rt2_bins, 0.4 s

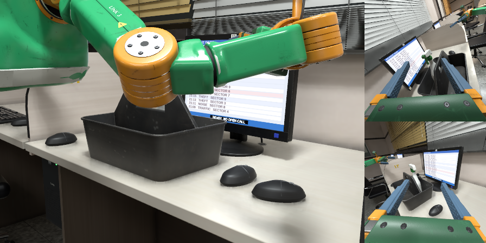R 334 -311 298, 58 81 -7, 78 -58 -23, 80. L 366 287 321, 44 -89 -7, -85 -40 -33, 80. Camera -232 -710 299, 69 70 -18, 72 -70 -1

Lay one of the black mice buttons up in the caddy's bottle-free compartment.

0 139 142 97 108 153 107 0 122 143 98 142 158 152 0
